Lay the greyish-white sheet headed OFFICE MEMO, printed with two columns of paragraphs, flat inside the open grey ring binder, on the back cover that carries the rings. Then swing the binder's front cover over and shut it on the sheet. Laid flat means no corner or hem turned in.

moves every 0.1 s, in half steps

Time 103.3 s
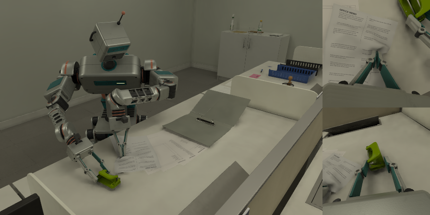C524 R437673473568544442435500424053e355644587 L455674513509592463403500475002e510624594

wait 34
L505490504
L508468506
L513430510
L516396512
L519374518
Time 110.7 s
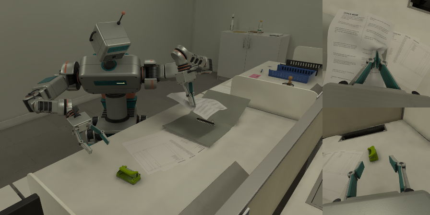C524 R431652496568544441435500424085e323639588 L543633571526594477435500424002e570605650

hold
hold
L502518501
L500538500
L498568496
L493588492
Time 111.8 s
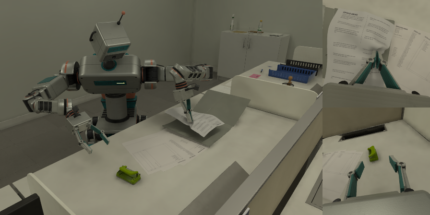C524 R431652496568544441435500424085e323639588 L541657568526594478435500424002e572615649

L490570490
L493562492
R500500500 L495552493500500500520
L495536496
hold
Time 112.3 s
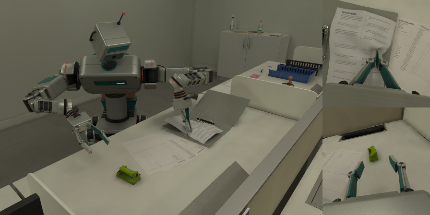C524 R431652496568544442435500424085e323639588 L539669567526594478435500424008e572620648

L498506499
hold
hold
L500498500500500500504
L500486500
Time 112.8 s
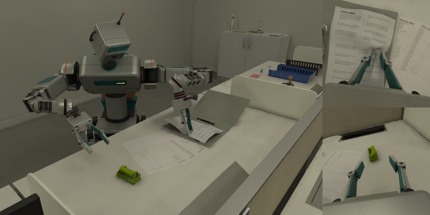C524 R431652496568544441435500424085e323639588 L539670567526594478435500424026e572621648

L500474500500500500504
L500466500
L500466500
L500474500
hold
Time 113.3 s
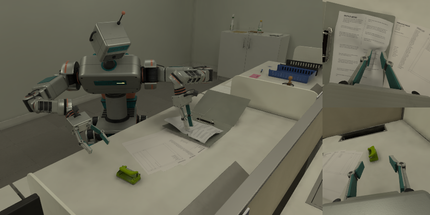C524 R431651496568544441435500424085e323639588 L539664567526594478435500424030e572618647

hold
hold
hold
R500496500 L500498500
R500482500e503492502 L500486500499500502500e500492503
R502460501497500500500e508478509 L500468500497500500500e498482506
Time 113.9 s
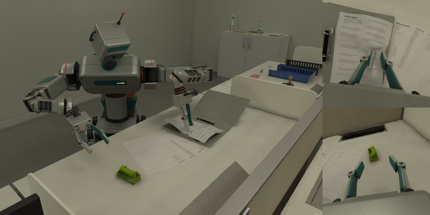C524 R431651496568544442435500424085e323639588 L539663567526594478435500424030e572618647

R500436503496500499500e514456518 L500446500e494464511
R499418504494500501500e519438525 L500428503496500499500e490450513
R499412504e523426529 L500418503e487440513
R502422504e526426528 L500424503497500500500e487438513
R502436501500500500500e525432530 L500436500e486442512
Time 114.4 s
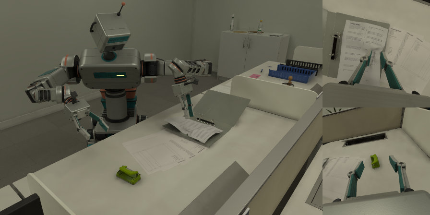C524 R431633496568542440435498424085e327627592 L539647567526593475435498424030e570608649

R500442500e526434531 L500444500e487442513
R500446500e528434532 L500446500e486442512
R500446500e530434534 L500448500e484440513
R499452502e532434533 L500450500e484440513
R500454500e535434533 L500450500e483440512
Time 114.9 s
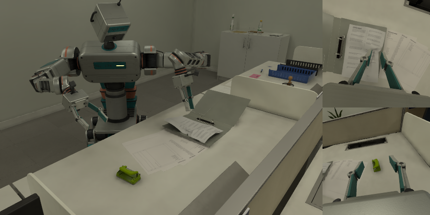C524 R431622497569542440435498424085e333613599 L539636567526593475435498424030e567596652

R498458499e538434533 L500452500503500500500e481440511
R500462497503500500500e542434534 L500456500e483442509
R500468497e546438532 L500460500e481444508
R500476497504502501500e551440533 L500468500503500500500e483450509
R501488498e550450530 L498480499e484458508
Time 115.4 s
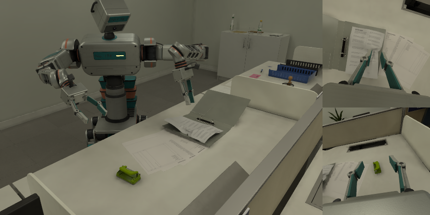C524 R431615496569543441435499424085e341600605 L539628567526594477435499424030e563584654

R500502497504502501500e538468520 L500494497503500500500
R500512497e523486510 L500504497
L501508498502500501500
L501500498
hold
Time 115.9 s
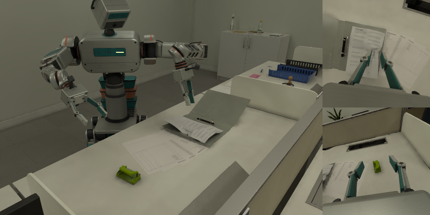C524 R431617496568544441435500424085e346597608 L539628566526594478435500424030e562582654

hold
hold
L503514505500500500503
L509530515500500500506
L517558526
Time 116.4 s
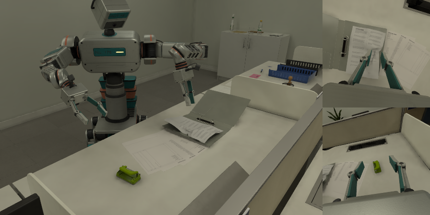C524 R431616496568544441435500424085e346596608 L540631568526594478435500424036e563582655

L523582536500498500509
L529600544
L530608549500498500504
L533612552500498500500
L531614550500498500504
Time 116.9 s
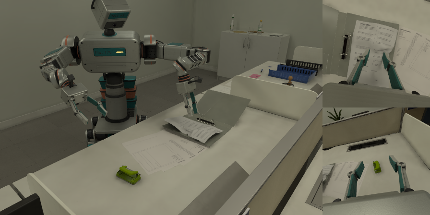C524 R431616496568544441435500424085e346596608 L546651577526594478436500423048e568591664

L531612550500498500500
L530602546500498500500
L523584539
L519562528
L510538516
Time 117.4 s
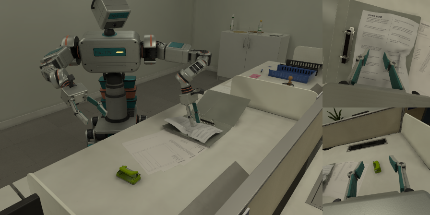C524 R431616496568544441435500424085e346596608 L551670585527594479437500422048e572598673

hold
hold
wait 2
L500502500
L500506500
L500510500
